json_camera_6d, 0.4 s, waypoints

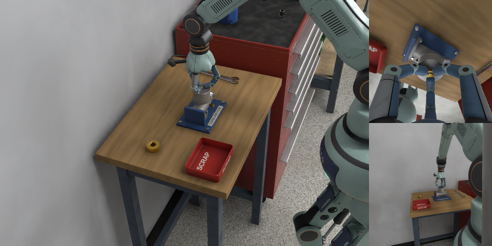R 55 -114 1556, 6 75 66, 40 -62 67, 12, tips 0 -14 132, 11 7 133, -12 7 133. Base. Camera 1054, -5 -75 -66
{"arm": {"position": [0.055, -0.114, 1.556], "rotation": [-0.913, -0.226, 0.338, 0.403, -0.620, 0.673], "gripper": 0.012, "thumb": [0.000, -0.014, 0.132], "index": [0.011, 0.007, 0.133], "middle": [-0.012, 0.007, 0.133]}, "base": [0.000, 0.000, 0.000]}

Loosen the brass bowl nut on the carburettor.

{"arm": {"position": [0.055, -0.114, 1.555], "rotation": [-0.972, -0.110, 0.210, 0.230, -0.651, 0.723], "gripper": 0.000, "thumb": [0.000, -0.003, 0.124], "index": [-0.006, -0.002, 0.119], "middle": [0.005, -0.003, 0.119]}, "base": [0.000, 0.000, 0.000]}
